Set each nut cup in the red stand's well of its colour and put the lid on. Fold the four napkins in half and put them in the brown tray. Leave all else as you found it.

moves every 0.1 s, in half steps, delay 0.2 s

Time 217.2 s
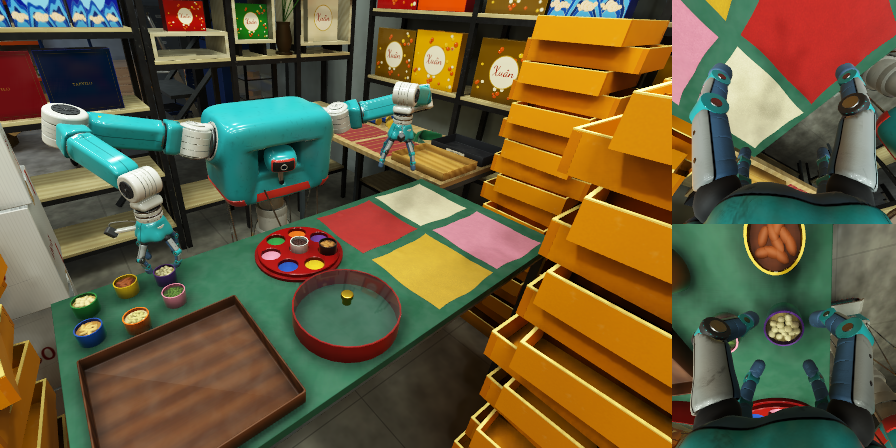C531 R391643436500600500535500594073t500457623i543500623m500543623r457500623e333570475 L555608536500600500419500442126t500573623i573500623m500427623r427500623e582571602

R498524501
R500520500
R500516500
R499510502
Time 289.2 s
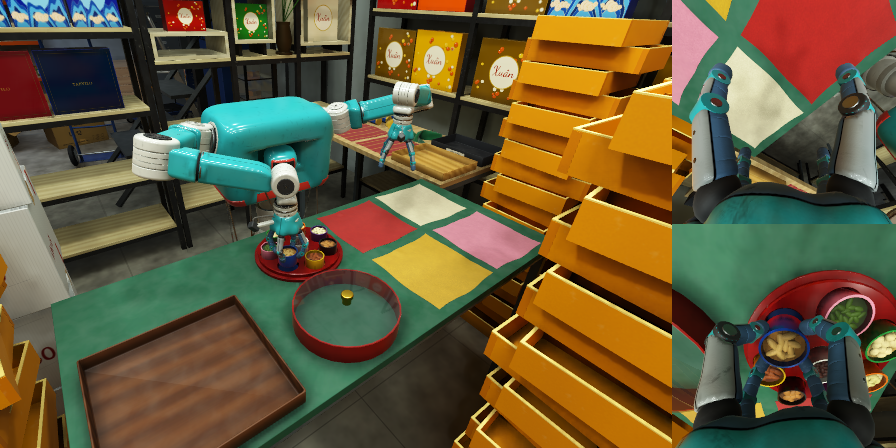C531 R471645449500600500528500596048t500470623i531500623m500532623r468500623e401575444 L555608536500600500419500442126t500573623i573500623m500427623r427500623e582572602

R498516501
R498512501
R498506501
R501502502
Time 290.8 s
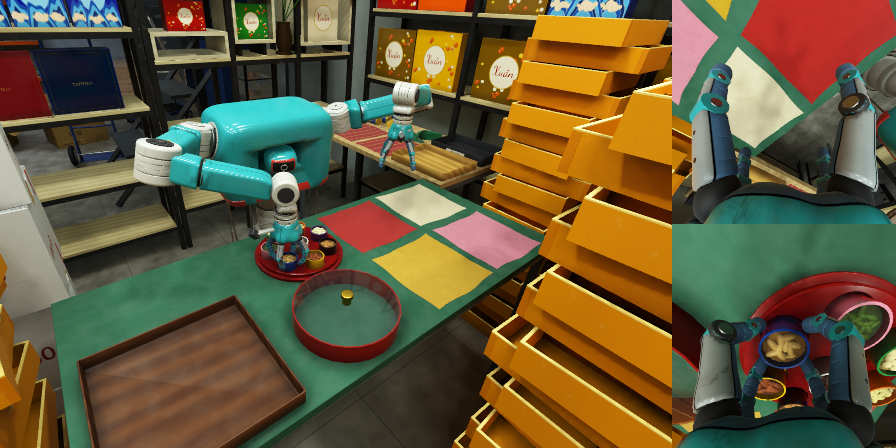C531 R471650450500600500528500596058t500465623i535500623m500536623r464500623e401578444 L555608536500600500419500442126t500573623i573500623m500427623r427500623e582572602

hold
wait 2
R499484502
R499466502
R500446500
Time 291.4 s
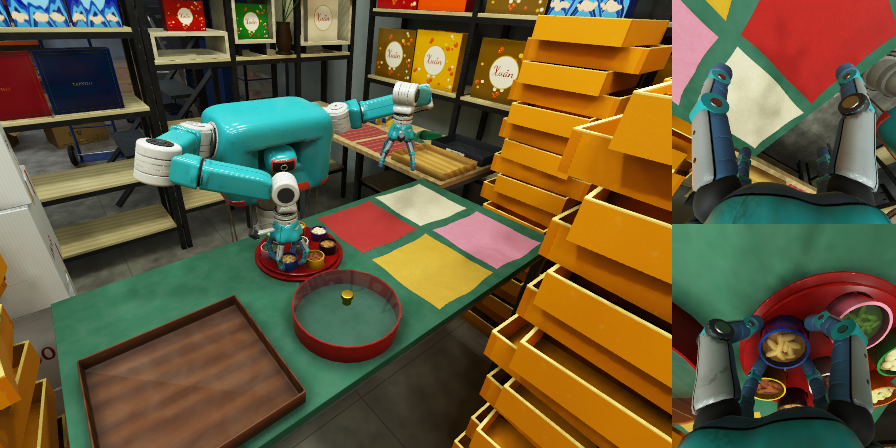C531 R471650450500600500528500596061t500462623i537500623m500538623r463500623e401578444 L555608536500600500419500442126t500573623i573500623m500427623r427500623e582572602

R502434499
R513432488
R527436473
R544458460498502501500
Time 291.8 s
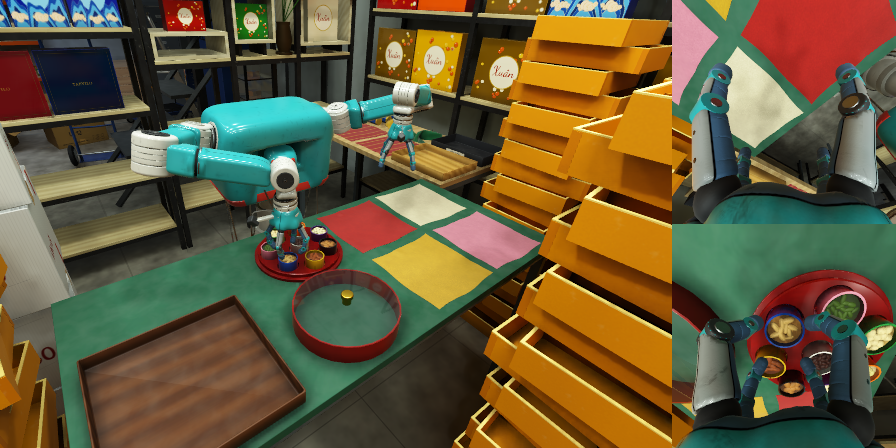C531 R472638449501600500528500596061t500462623i537500623m500538623r463500623e400573444 L555608536500600500419500442126t500573623i573500623m500427623r427500623e582572602

R554480450498504501500
R558490443500504500500
R558492443500504500500
R559492445498506501500
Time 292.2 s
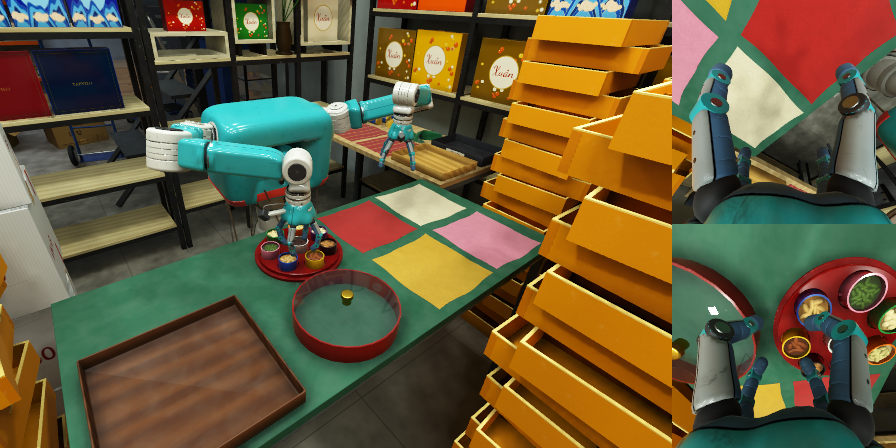C531 R481631440500600500530500595061t500462623i537500623m500538623r463500623e408571446 L555608536500600500419500442126t500573623i573500623m500427623r427500623e582572602

R559492445
R550492451498504499500
R538492461
R527492473
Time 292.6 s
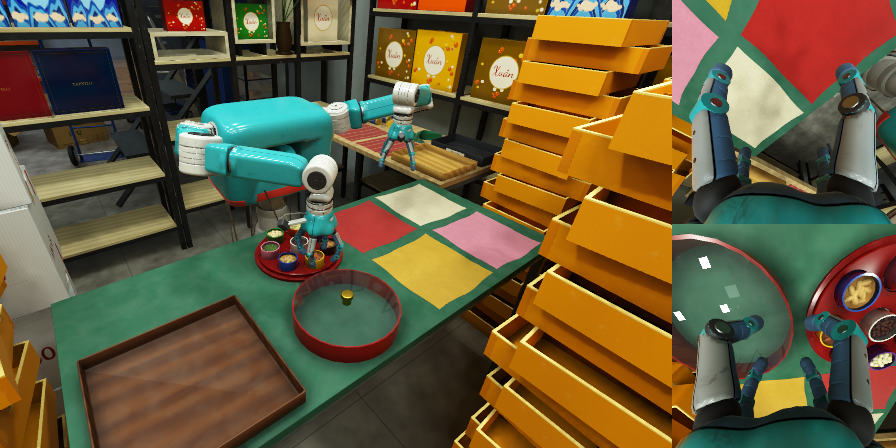C531 R494631428499600501533500594061t500462623i537500623m500538623r463500623e423575450 L555608536500600500419500442126t500573623i573500623m500427623r427500623e582572602

R518496482498502499500
hold
hold
R498496501
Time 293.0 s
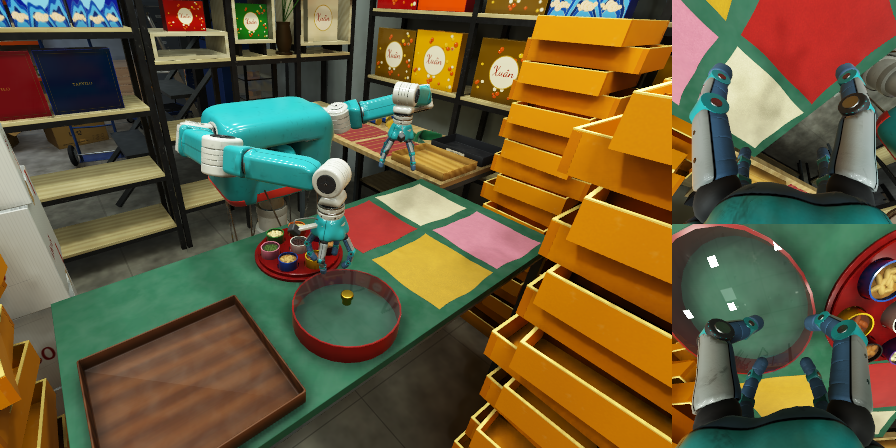C531 R499630422500600500535500594061t500462623i537500623m500538623r463500623e434578455 L555608536500600500419500442126t500573623i573500623m500427623r427500623e582572602

hold
B501500500
B510500500
B524500500
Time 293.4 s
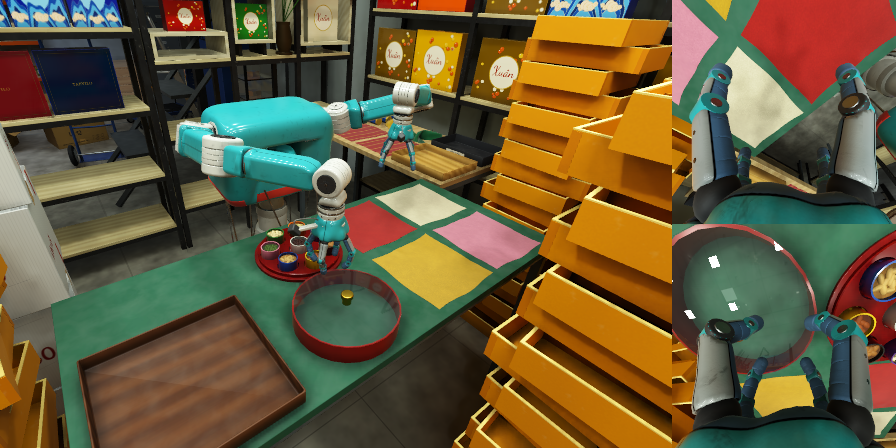C531 R499630422500600500535500594061t500462623i537500623m500538623r463500623e434578455 L555608536500600500419500442126t500573623i573500623m500427623r427500623e582572602

B536500500
B541500500
B536500500
B524500500
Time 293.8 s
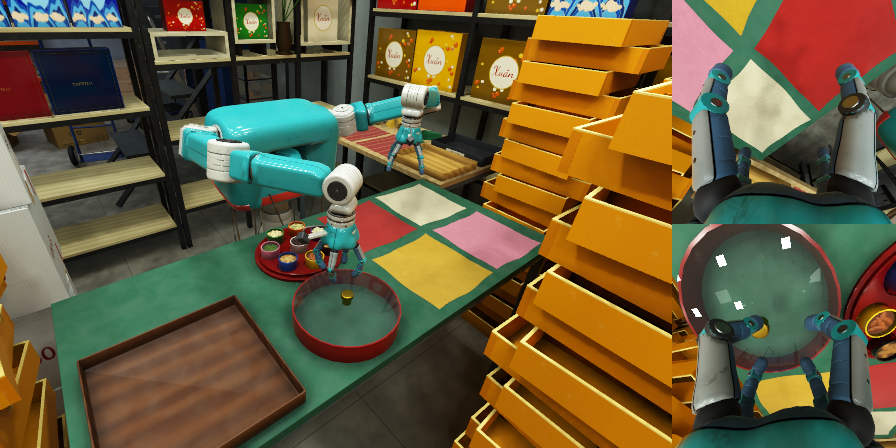C531 R506630412500600500535500594061t500462623i537500623m500538623r463500623e440578447 L562608526500600500419500442126t500573623i573500623m500427623r427500623e587572594

hold
hold
hold
hold
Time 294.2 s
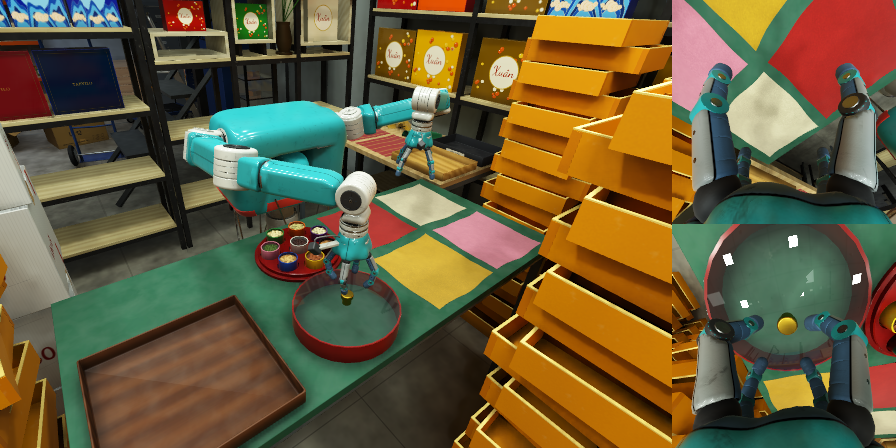C531 R510630406500600500535500594061t500462623i537500623m500538623r463500623e445577439 L567608520500600500419500442126t500573623i573500623m500427623r427500623e593571586

hold
hold
R497500503t500503500i497500500m500496500r504500500
R499508502t500505500i495500500m500495500r505500500
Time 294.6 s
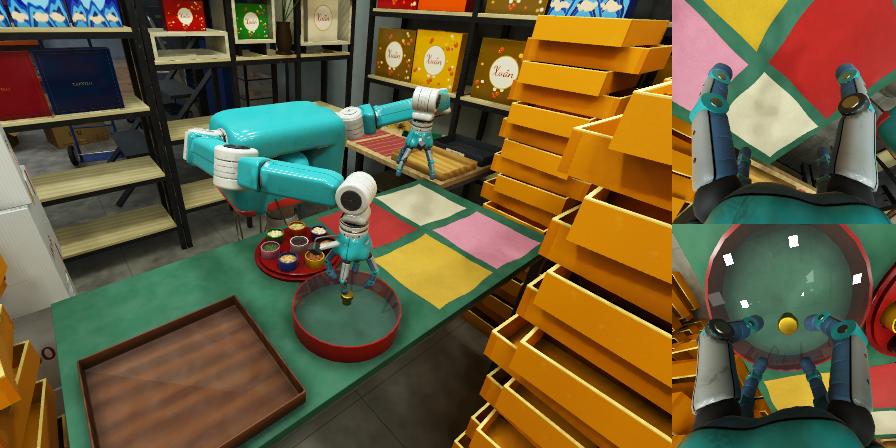C531 R510630406500600500535500594061t500462623i537500623m500538623r463500623e446578439 L567608520500600500419500442126t500573623i573500623m500427623r427500623e593572586

R497516503m500495500r505500500
R497520505t500502500i498500500m500498500r502500500
R497522503t500504499i494500499m500493498r506500498
R497524503t500502500i498500500m500498500r502500500
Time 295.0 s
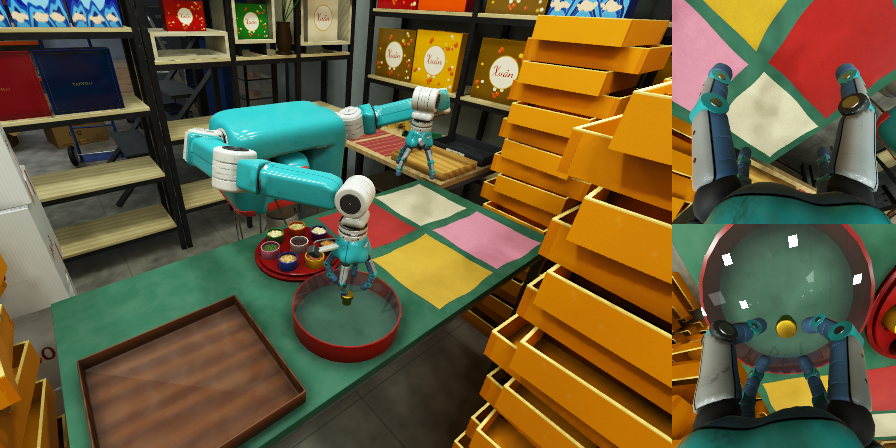C531 R510633406500600500535500594052t500467623i533500623m500533623r467500623e445578438 L567608520500600500419500442126t500573623i573500623m500427623r427500623e593572586

R497526503t500503499i496500499m500495499r504500499
R499524502t500499501i501500501m500501501r499500501
R501524502t500500501i500500501
R501524502
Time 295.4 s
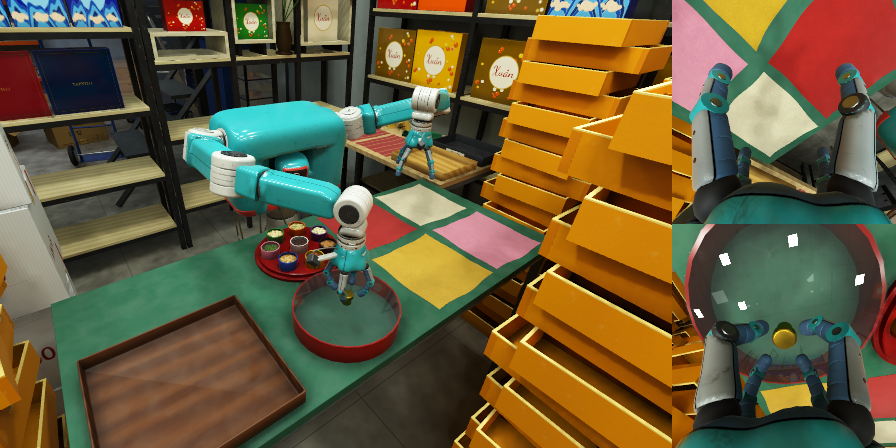C531 R510639406500600500535500594045t500470622i530500622m500529623r471500622e444581437 L567608520500600500419500442126t500573623i573500623m500427623r427500623e593572586

R498520501m500501500
R498516501
R499510502
R501506502
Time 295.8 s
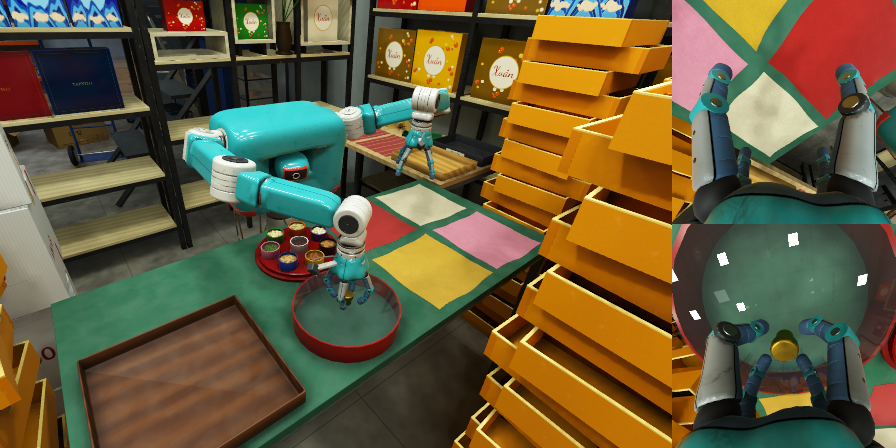C531 R510644406500600500535500594047t500469624i530500624m500531623r469500623e444584437 L567608520500600500419500442126t500573623i573500623m500427623r427500623e593572586

hold
hold
Rt500505500i495500500m500496500r504500500
Rt500506500i494500500m500495500r505500500
Rt500506500m500495500r505500500
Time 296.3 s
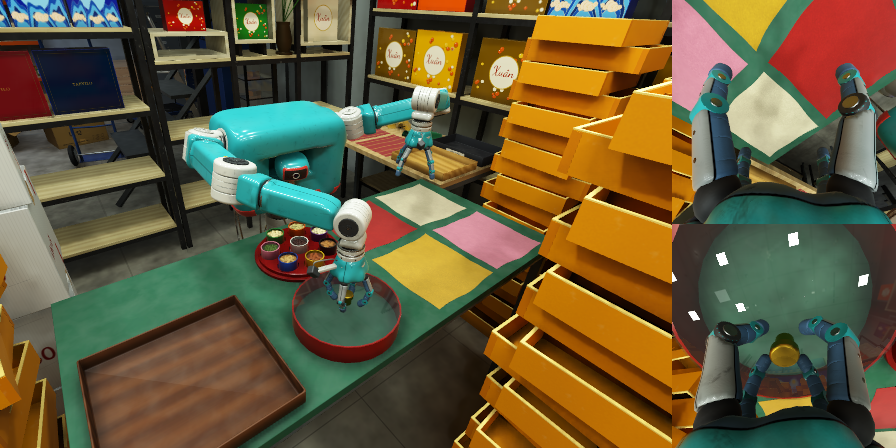C531 R510646406500600500535501594047t500469624i530500623m500531623r469500623e444585437 L567608520500600500419500442126t500573623i573500623m500427623r427500623e593572586

Rt500506500i494500500m500495500r505500500
Rt500506500i494500500m500495500r505500500
Rt500506500i494500500m500495500r505500500
Rt500506500i494500500m500495500r505500500
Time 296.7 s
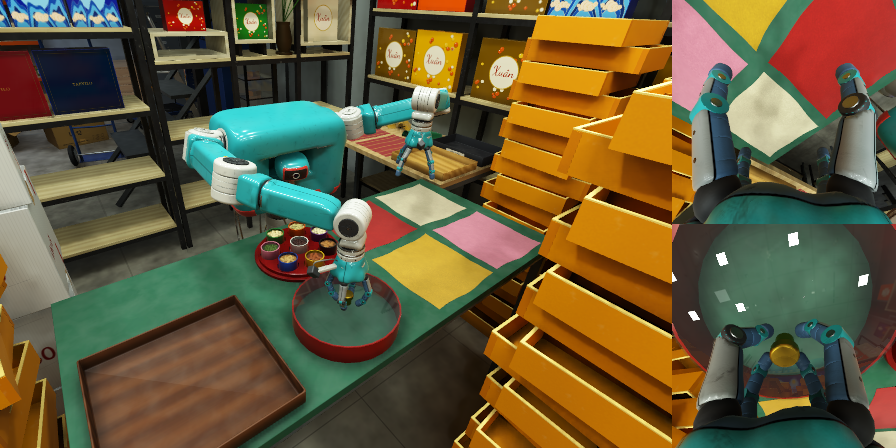C531 R510646406500600500535500594035t500477624i525500623m500525623r475500623e444585437 L567608520500600500419500442126t500573623i573500623m500427623r427500623e593572586

Rt500506500i494500500m500495500r506500500
Rt500506500i494500500m500495500r506500500
Rt500501500i496500500m500495500r506500500
Rt500500499i499500499m500494500r506500500
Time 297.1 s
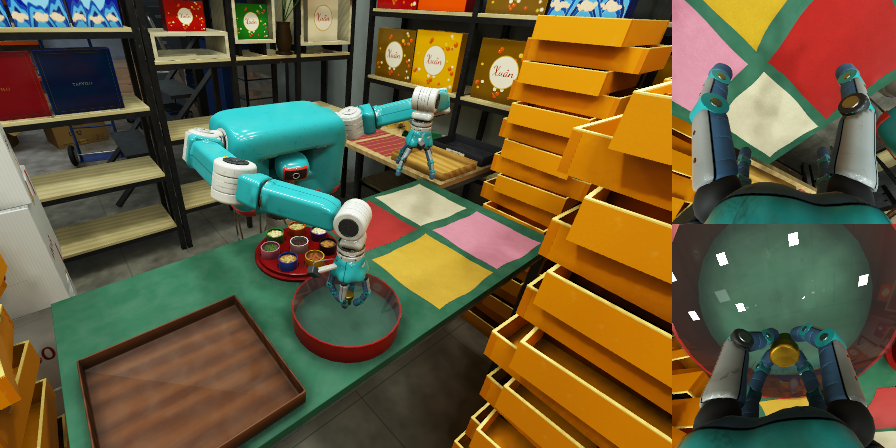C531 R510646406500600500535501594022t500484624i518500624m500520623r480500623e444585437 L567608520500600500419500442126t500573623i573500623m500427623r427500623e593572586

Rm500499500r506500500
Rt500512495i486500493m500488494r512500494
Rt500520489i474500485m500478486r522500485
Rt500522487i470500481m500473482r526500481
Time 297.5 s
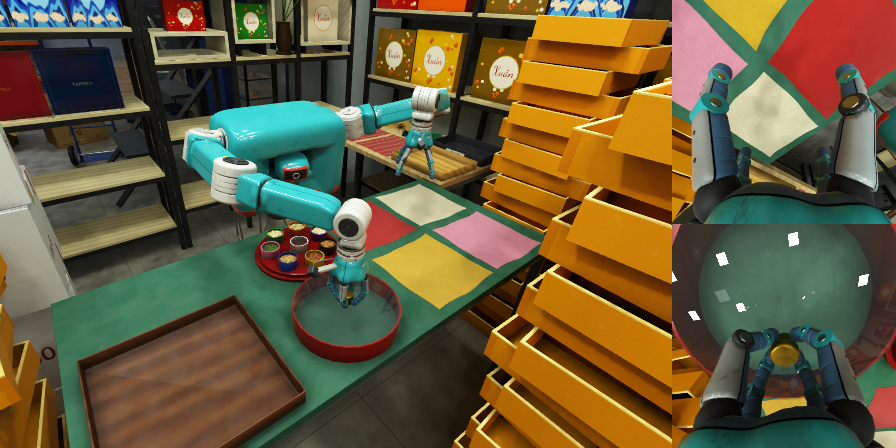C531 R510646406500600500535500594019t500483624i518500624m500516624r485500624e444585437 L567608520500600500419500442126t500573623i573500623m500427623r427500623e593572586

Rt500518490i475500485m500478486r521500486
Rm500478487
Rt500518490i474500485m501477486r522500486
Rt500520488i471500482m501474483r525500483
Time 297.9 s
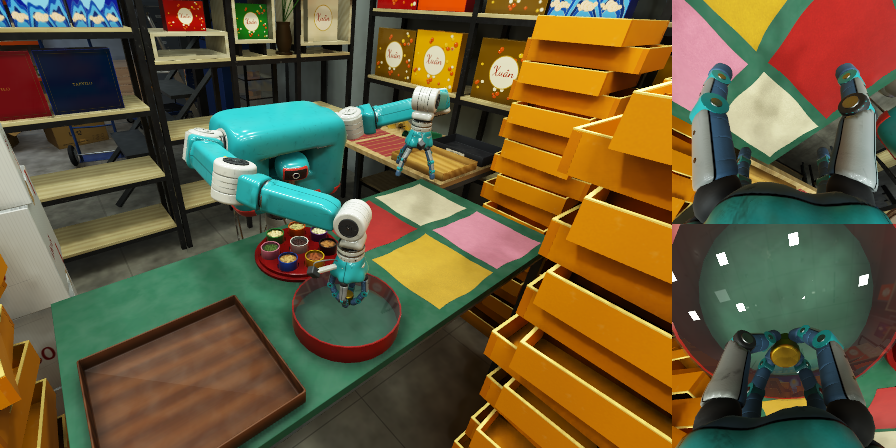C531 R510646406500600500535501594015t500486623i516500623m500515623r487500623e444585437 L567608520500600500419500442126t500573623i573500623m500427623r427500623e593572586

R499496502t500523486i467500478m501471479r528500479
R499490502m501471479
R499482502i468500478m501471479
R498470501t500521488i470500481m501473482r526500482
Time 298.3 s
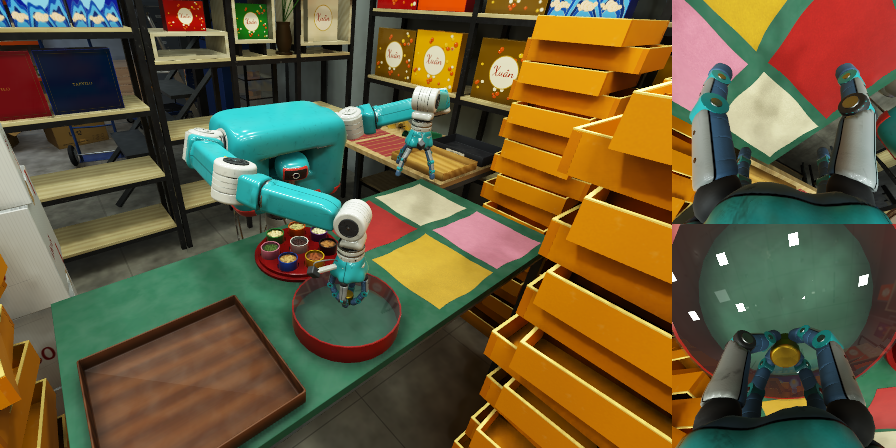C531 R510646406500600500535501594015t500486623i516500623m500515623r487500623e444585437 L567608520500600500419500442126t500573623i573500623m500427623r427500623e593572586

R499462502t500523486i467500477m501470479r528500480
R497450503m501470479
R497442503m501470479
R497440503m501470479
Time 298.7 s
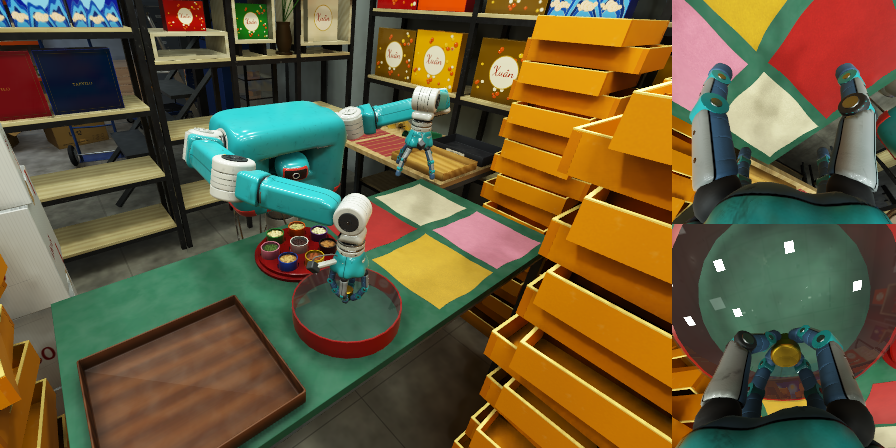C531 R510642407500600500535500594015t500487623i516500623m500515623r487500623e444583437 L567608520500600500419500442126t500573623i573500623m500427623r427500623e593572586

R497440505m501470479
R491450517m501470479
R483462532502498499500m502470479
R476478545502496499500m502470479
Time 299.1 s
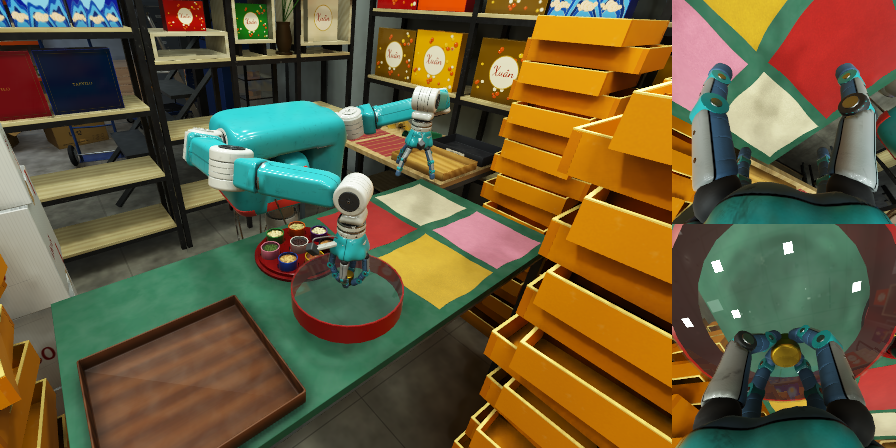C531 R509630407500600500535500594015t500487623i516500623m500515623r487500623e443577438 L567608520500600500419500442126t500573623i573500623m500427623r427500623e593571586

R475488549500496500500m502470479
R474494552500496500500m502470479
R472496552500496500500m502470479
R470496553501496502500t501522486m502470479
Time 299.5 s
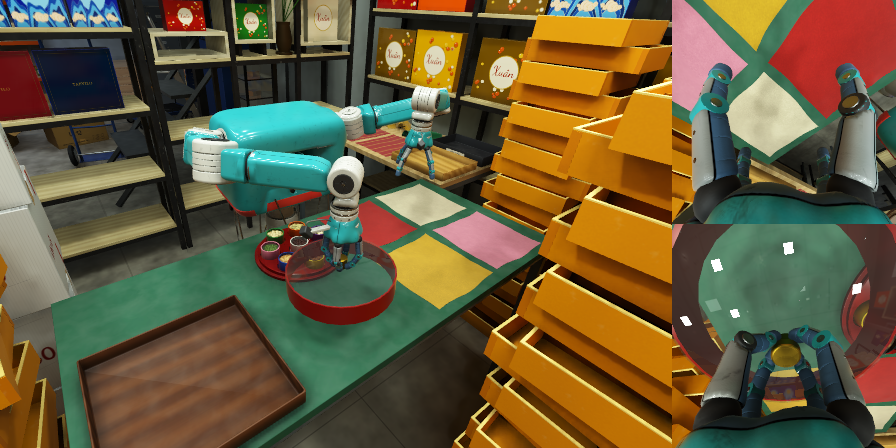C531 R505625415500600500533500594015t500487623i516500623m500515623r487500623e435572435 L567608520500600500419500442126t500573623i573500623m500427623r427500623e593572586

R472496552502494501500t501522486m502470479
R474496554502494499500t501522486m502470479
R474496554500496500500t501522486m502470479
R472496552500496500500t501522486m502470479
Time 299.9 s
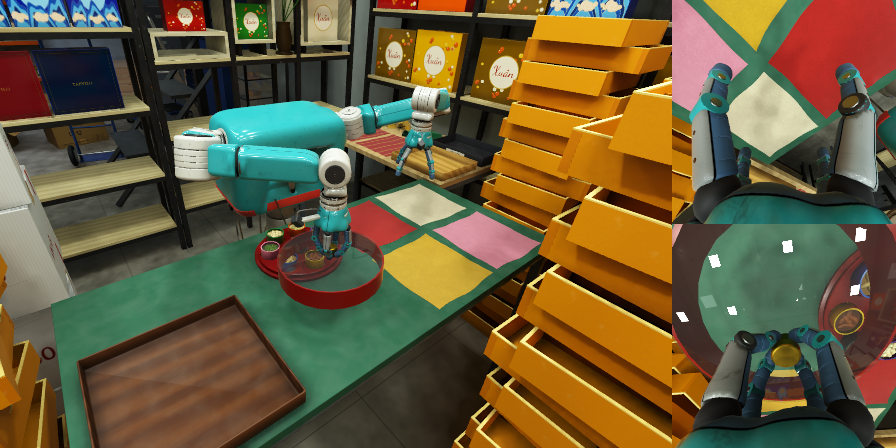C531 R500625426500600500529500596015t500487623i516500623m500515623r487500623e428570432 L567608520500600500419500442126t500573623i573500623m500427623r427500623e593572586

R472496552500496500500t501522486m502470479
R472496552501496502500t501522486m503470479
R474494552501494502500t501522486m503470479
R474494552t501522486m503470479
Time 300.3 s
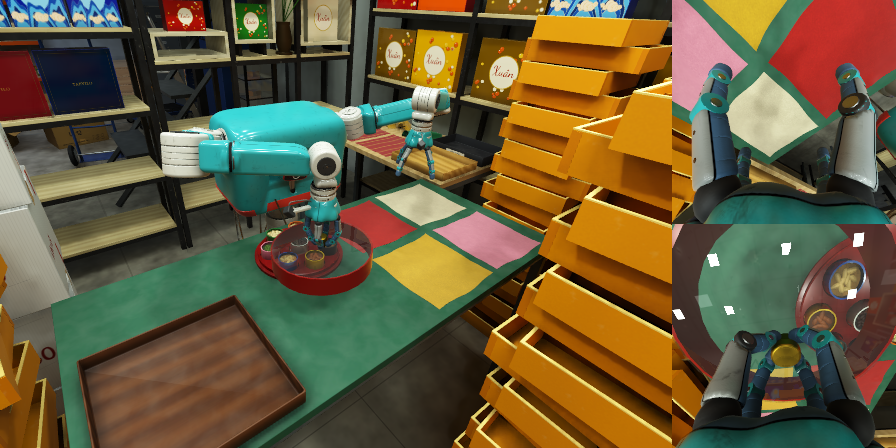C531 R494626437500600500526500596015t500487623i516500623m500515623r487500623e422568431 L567608520500600500419500442126t500573623i573500623m500427623r427500623e593572586

R474496552502496499500t501522486m503470479
R474496552502494499500t501522486m503470479
R474496552500494500500t501522486m503470479
R472494552500496500500t501522486m503470479
